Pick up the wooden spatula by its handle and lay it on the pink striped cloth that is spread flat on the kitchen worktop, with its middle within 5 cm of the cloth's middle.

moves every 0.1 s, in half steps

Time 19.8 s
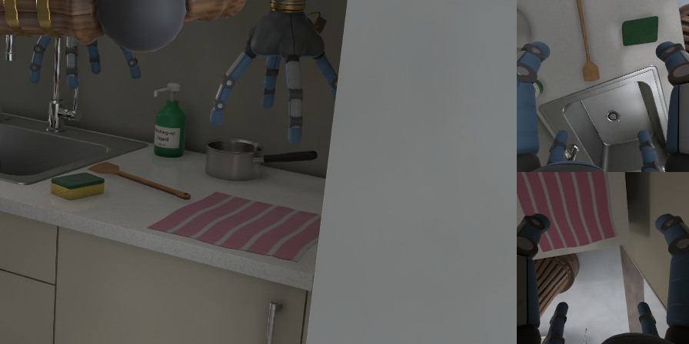C515 R516572614504600507520506402195t500390679i609500679m500609679r391500679e465523519 L412579718515599499498500400195t500610679i610500679m500390679r390500679e418522617

R496498501 L498500502t500499500i499500500m500501500r501500500
R487498490 L506502497t500494500i494500500m500506500r506500500
R472498472 L524504487t500488500i488500500m500512500r512500500
R456498450 L542508475t500489500i488500500m500512500r512500500
R443498432e480508429 L557514467500500498500t500491500i489500500m500511500r511500500
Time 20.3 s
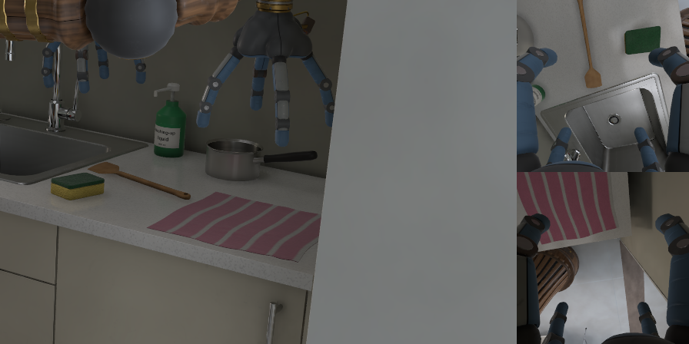C515 R509572605505600507520506402195t500390679i609500679m500609679r391500679e463525511 L419581715514599499498500400175t500598679i597500679m500403679r403500679e416524613

R438496425e473506420 L565520465503498492500t500494500i489500500m500511500r511500500
R437496427e472512425 L565528465506494483500t500495500i489500500m500511500r511500500
R446498440e476512442 L561534468509492477500t500495500i489500500m500511500r511500500
R461498458e479490459 L554538471509490475500t500493500i489500500m500511500r511500500
R477498479e485482474 L550542473510490473500t500492500i490500500m500510500r510500500
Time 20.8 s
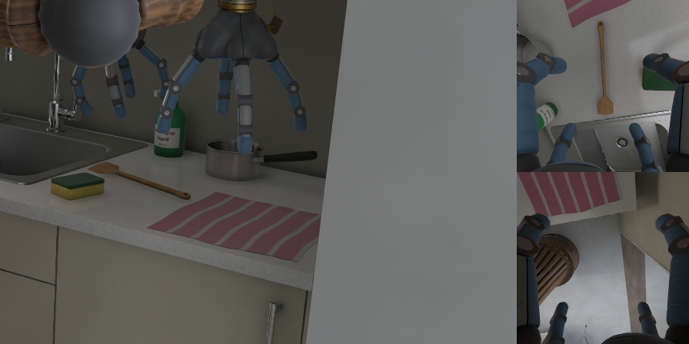C515 R496572589505600507520506402195t500390679i609500679m500609679r391500679e456525490 L438590705530595508505507400150t500588679i581500679m500419679r419500679e410532598

R489498492 L546546476510492473500t500491500i495500500m500505500r505500500
L539550479509492475500t500491500i497500500m500503500r503500500
L533552482509492479500t500502500i498500500m500502500r502500500
L522544487506494483500t500494500i483500499m500517499r517500499e474534470
L511534491504498488500t500500499i499500500m500501500r501500500e484522484
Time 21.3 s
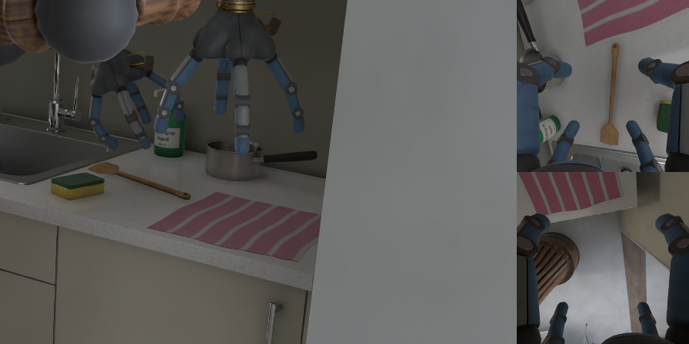C515 R496572588504600507520506402195t500390679i609500679m500609679r391500679e455524489 L448602700546587517513512402137t500582679i574500679m500426679r426500679e401543586

L505520497t500494500i496500500m500504500r504500500e491520491
L500508500500500498500t500498500i508500500m500492500r492500500e497510495
hold
hold
hold
hold
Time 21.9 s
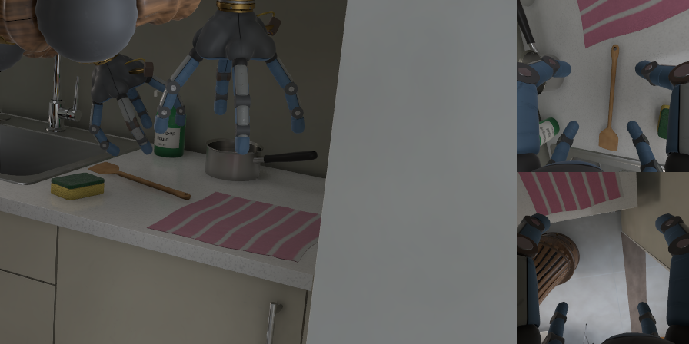C515 R496572588504600507520506402195t500390679i609500679m500609679r391500679e455524489 L449605700548586517514512402133t500577679i576500679m500424679r424500679e400546585

L496498501
R494496503 L494496503
hold
hold
hold
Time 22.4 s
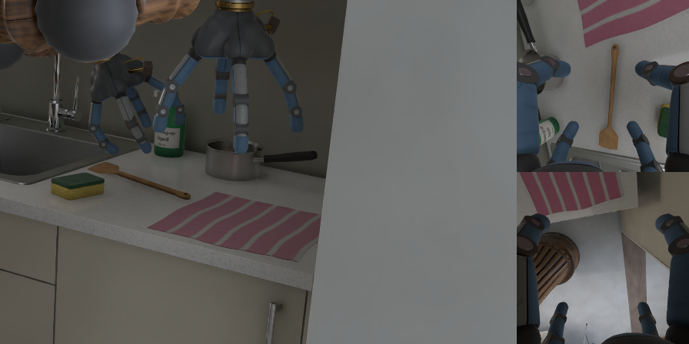C515 R495571588504600507520506402195t500390679i609500679m500609679r391500679e455523489 L449604700548586517514512402133t500577679i576500679m500424679r424500679e400545585

L501506510499500504500t500497500i496500500m500504500r504500500
L502514516497500510500t500491500i491500500m500509500r509500500
R498498502 L503520521494500513500t500488500i488500500m500512500r512500500
L505522523494500517500t500489500i488500500m500512500r512500500
L503524519491500521500t500488500i488500500m500512500r512500500
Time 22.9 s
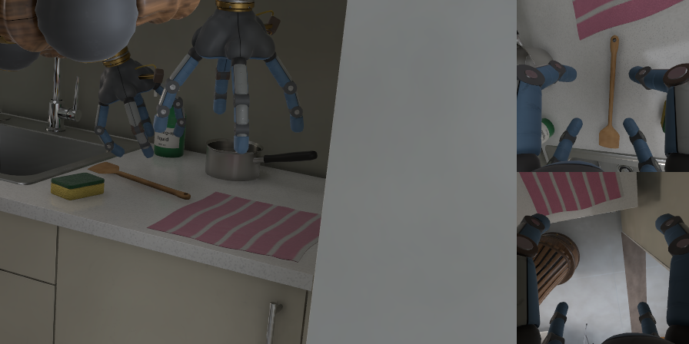C515 R495571588504600507520506402195t500390679i609500679m500609679r391500679e455523489 L450610704536592513512509401108t500564679i564500679m500436679r436500679e405546592

L502526514491500523500t500488500i488500500m500512500r512500500
L502526512493498523500t500488500i488500500m500512500r512500500
L501526510493500523500t500487500i488500500m500512500r512500500
L501526508491500523500t500487500i488500500m500512500r512500500
L501528508491500521500t500487500i488500500m500512500r512500500e521500539
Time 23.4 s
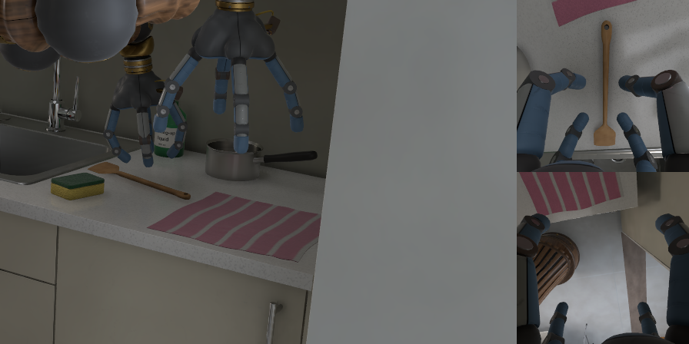C515 R495571588504600507520506402195t500390679i609500679m500609679r391500679e455523489 L450618707514599506511504401071t500544679i546500679m500454679r454500679e411547602

L501532508491500521500t500492500i488500500m500512500r512500500
L501536506493500521500t500494500i495500500m500505500r505500500
L499540506494500515500i495500500m500505500r505500500
L499540504497500508500t500495498i495500498m500505498r505500498
L498534502t500489495i485500494m500515494r515500494
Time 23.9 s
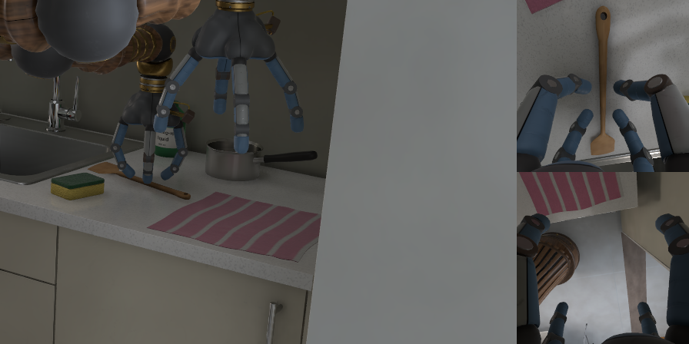C515 R495571588504600507520506402195t500390679i609500679m500609679r391500679e455523489 L451629708500600500511500401051t500535678i536500678m500464678r464500678e414551610

L496528499t500498499i498500499m500502499r502500499
L498520500t500495499i493500498m500507498r507500498
L500512502t500506503i506500504m500494504r494500504
L498508502
L497508504500500500500t500508503
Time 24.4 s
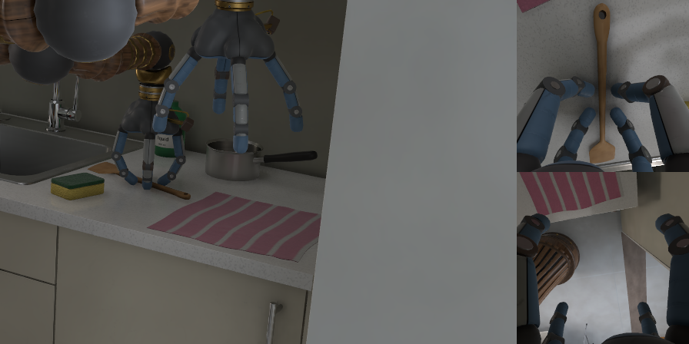C515 R495571588504600507520506402195t500390679i609500679m500609679r391500679e455523489 L451632708500600500511500401042t500531677i531500677m500469677r469500677e414553611

Lt500508503i506500502m500494502r493500502
Lt500508503i507500502m500493502r493500502
Lt500503502i502500502m500498502r498499502
Lt500499502i498500502m500501502r501499502
Lt500498501
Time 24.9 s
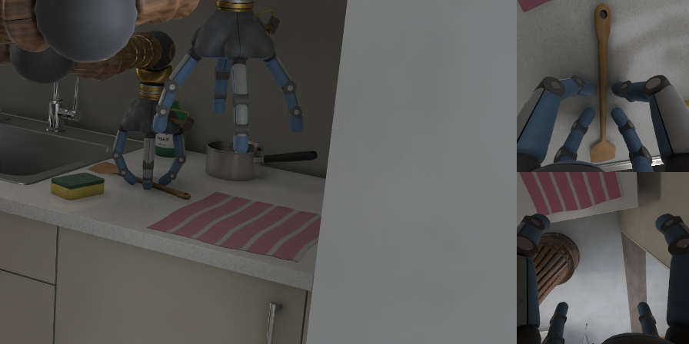C515 R495571588504600507520506402195t500390679i609500679m500609679r391500679e455523489 L451631708500600500511500401045t500532679i532500679m500468679r468501679e414553611

Lt500497501i496499501m500504501r503499501
L496512501t500495500i494500500m500505500r505500500
Lt500495500m500506500
Lt500495500i494500500m500506500r505500500
Lt500495500i495500500m500505500r505500500
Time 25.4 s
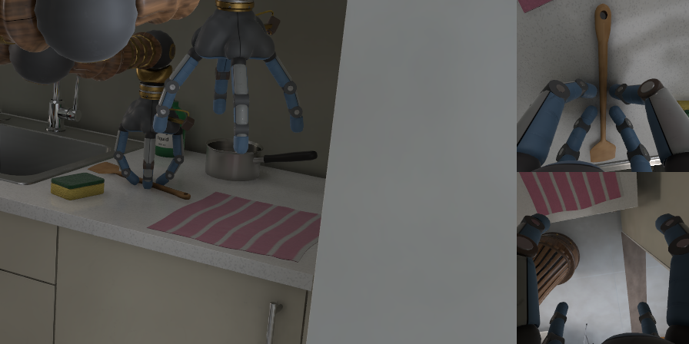C515 R495571588504600507520506402195t500390679i609500679m500609679r391500679e455524489 L451631708500600500511500401032t500526679i526500679m500474679r473500679e414553611

Lt500495500i495500500m500505500r505500500
Lt500495500i495500500m500505500r505500500
L496512501t500495500i495500500m500505500r505500500
Lt500495500i495500500m500505500r505500500
Lt500495500i495500500m500505500r505500500
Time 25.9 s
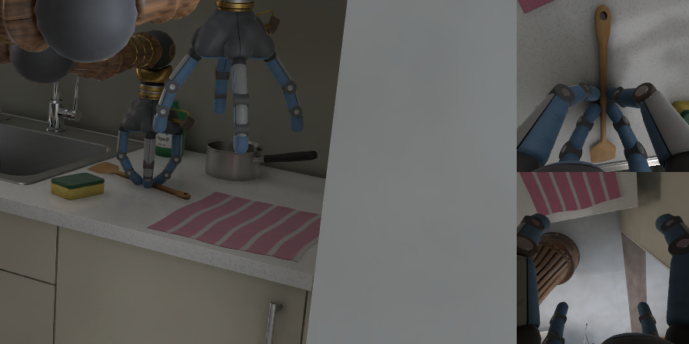C515 R495571588504600507520506402195t500390679i609500679m500609679r391500679e455523489 L451631708500600500511500401019t500519679i519500679m500481679r480500679e414553611

Lt500501500i495500500m500505500r505500500
Lt500499499i499500499m500501499r501500499
Lt500488493i483500490m500517490r517500490
Lt500476485i468500477m500532477r532499477
Lt500470480i459501467m499541467r540499468
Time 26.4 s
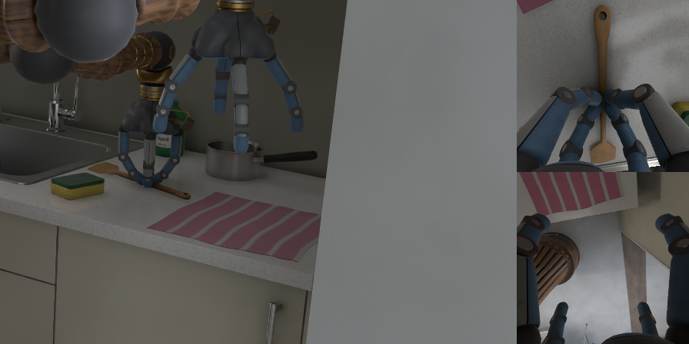C515 R495571588504600507520506402195t500390679i609500679m500609679r391500679e455523489 L451632708500600500511500401008t500515676i513497676m502487676r488504675e414553611

Lt500476484i467504475m497533475r529496478
Li467505475m496533475r529495478
L496506501i467505474m496533474r530494476
L496496501t500477484i466506473m496534473r531494476e503492505
L496480501t500476483i465506472m495535472r532493474
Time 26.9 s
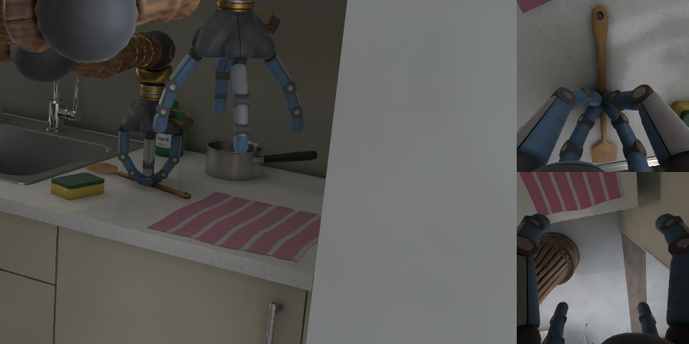C515 R495572588504600507520506402195t500390679i609500679m500609679r391500679e455523489 L451631708500600500511500401006t500513675i513497676m503487676r489504675e414552611

L496452501i464507471m495536471
L496434499r533492473
L496438499
L498452502
L498476502t501476483i464508470m494536471r533491473e505482507
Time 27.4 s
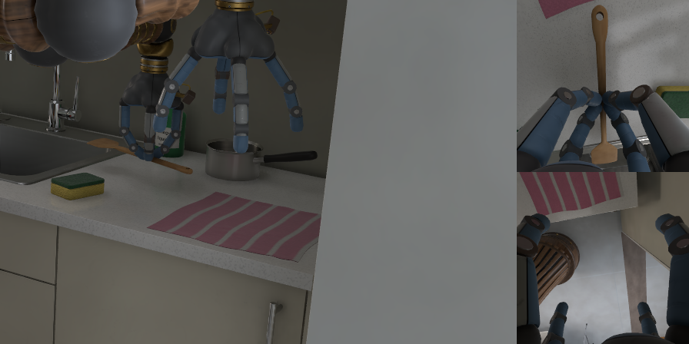C515 R495571588504600507520506402195t500390679i609500679m500609679r391500679e455523489 L450617708500600500511500401006t500513675i513497676m503487676r489504675e415546610

Le503488505
hold
Lt501477483i464509470r533489473
L500496498
L514492486
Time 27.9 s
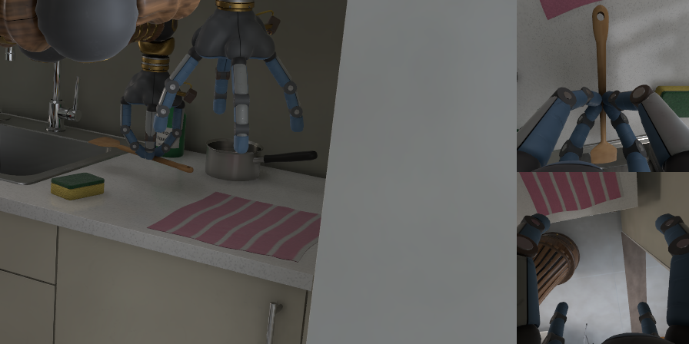C515 R495571588504600507520506402195t500390679i609500679m500609679r391500679e455523489 L451616707500600500511500401005t500512675i513497676m503487676r489503675e415544610

L532488470t501477483i464510470m493536470r533488473
L551486453
L565486440
L572488433t501477483i464511469m492537470r533487472e494490485
L572490433t501477483i463512469r533486472e497488492
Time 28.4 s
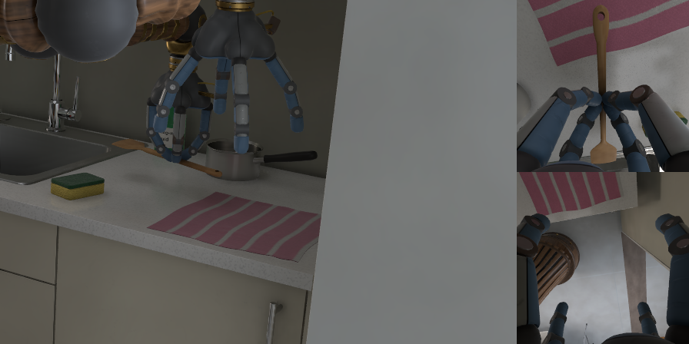C515 R495571588504600507520506402195t500390679i609500679m500609679r391500679e455523489 L469613692500600500511500401005t500512675i513497676m503487676r489503675e412542604

L572492435t501477484e497494494
L572494433t502477484r533485472e500494498
L572496433t502477484i463513469m491537470e502498502
L574498433t502477484e505498509
L572504433t502477484r533484472e510496516
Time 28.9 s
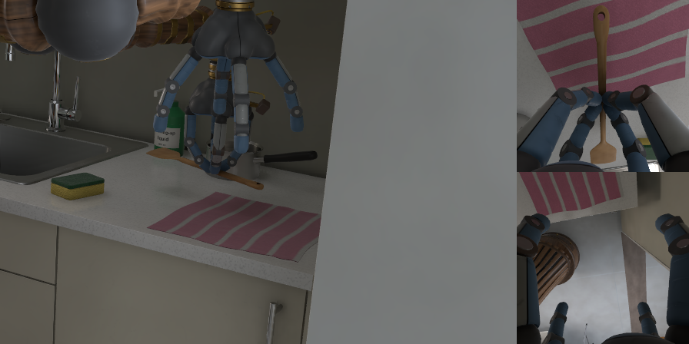C515 R495571588504600507520506402195t500390679i609500679m500609679r391500679e455523489 L488612675499600501511501401005t500512675i513497676m503487676r489503675e412540603

L572510433t502477484i463514469
L570516435t502477484r533483472
L567526441t502477483m490537469
L555546451t502477483i463515468r533482471
L541560463t502477483e513526538
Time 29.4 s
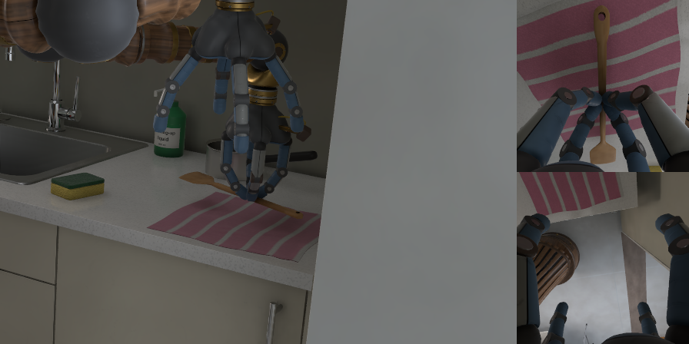C515 R495571588504600507520506402195t500390679i609500679m500609679r391500679e455523489 L509621656499600501511501401005t500512675i513497676m503487676r489503675e414544609

L521558481t502477483r533481471
L507544493t502477484
L498532500t502477484i463516468m489537469
L496520501t502477484r533481471
Lt502478484r533480471
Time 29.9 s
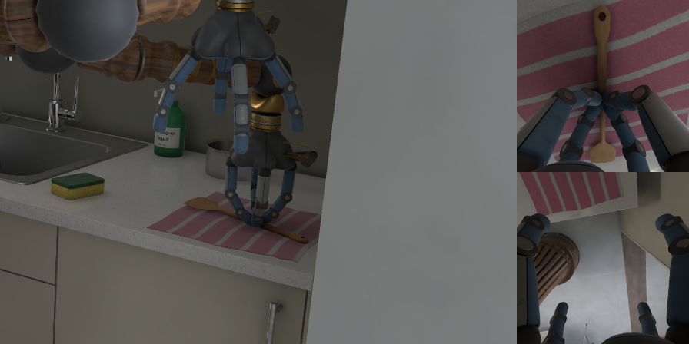C515 R495571588504600507520506402195t500390679i609500679m500609679r391500679e455523489 L511631654500600500511500401005t500512675i513497676m502487676r488503675e415549612

Lt503478484i463517468
Lt503478484r533479471
L498500502t503478484
Lt503478484i463518467m488538468
Lt502483489i468512475m494531477r528485478
Lt501494497i489504494m496511494r509496495
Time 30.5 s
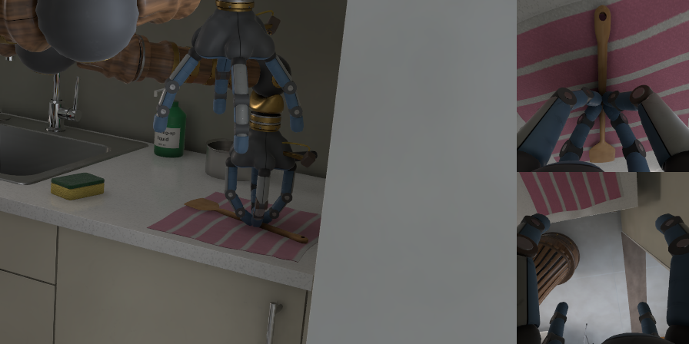C515 R495571588504600507520506402195t500390679i609500679m500609679r391500679e455523489 L511631654501600500511500401005t500512675i513497676m503487676r488503675e415549612

L496498501t500501500i501500500m500499500r499500500
L496496501t500501500m500499500r498500500
L498496500t500499499i499500499m500501499r500500499
L498484500t500499499i499500499m500501499
L496468501t500503499i502500499m500497499r497500500
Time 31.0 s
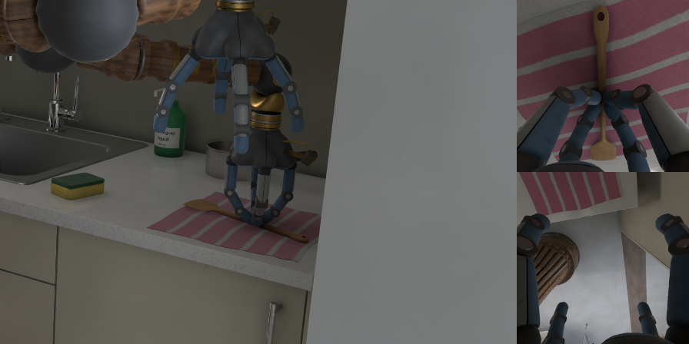C515 R495571588504600507520506402195t500390679i609500679m500609679r391500679e455523489 L511630654500600500511500401009t500514676i515497677m502485677r487502676e415548612

L490448501499500496500t500511501i511501501m499489501r488499502
L486432502499500490500t500518503i518502502m499483502r481499503e492466471
L480424501501500480500t500522503i522502503m498479503r477498503e481464447
L476426501500500472500t500522502i523502502m499478502r477499502e467468431
L470434500500500470500t500516501i517501501m499483501r482499501e459474428
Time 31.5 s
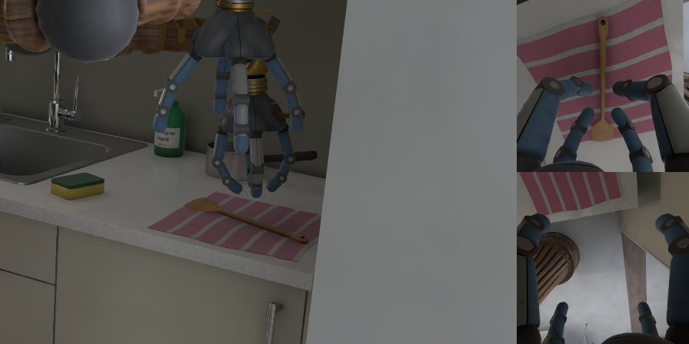C515 R495571588504600507520506402195t500390679i609500679m500609679r391500679e455523489 L508612654515599499511498401054t500538678i536499679m500464679r464501678e409539597

L467442502502500470500i511501500
L464450501502500468500
L461452503500498468500m500498500
L455454502500498470500
L449458501500500470500m500499500
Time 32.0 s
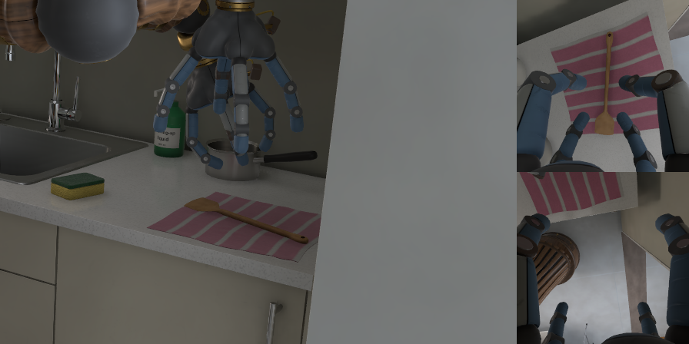C515 R495571588504600507520506402195t500390679i609500679m500609679r391500679e455524489 L499597654545589500510495401074t500547679i547500679m500453679r453500679e395535578

L445460503500500470500
L443464502502500474500e457498460
L453472502500500482500
L465482501500500488500
L482492502
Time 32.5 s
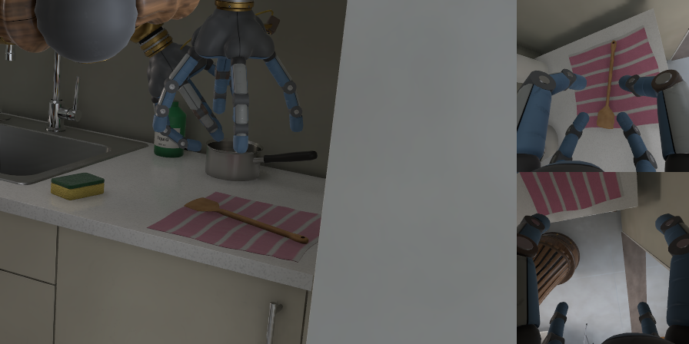C515 R495571588504600507520506402195t500390679i609500679m500609679r391500679e455524490 L487589654563578500508493401074t500547679i547500679m500453679r453500679e384535568

hold
L498498502
hold
hold
hold
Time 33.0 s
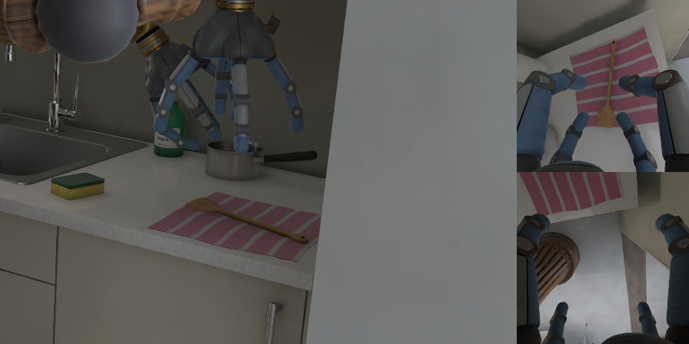C515 R495571588504600507520506402195t500390679i609500679m500609679r391500679e455524490 L486588655564577500508493401074t500547679i547500679m500453679r453500679e384535567

hold
hold
hold
hold
hold
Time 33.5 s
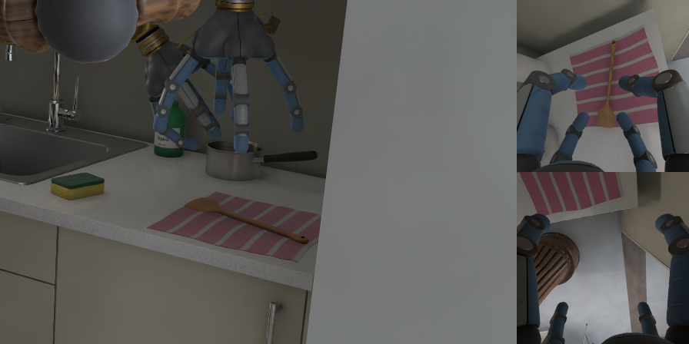C515 R495571588504600507520506402195t500390679i609500679m500609679r391500679e455524489 L486588654564577500508493401074t500547679i547500679m500453679r453500679e384535567

done
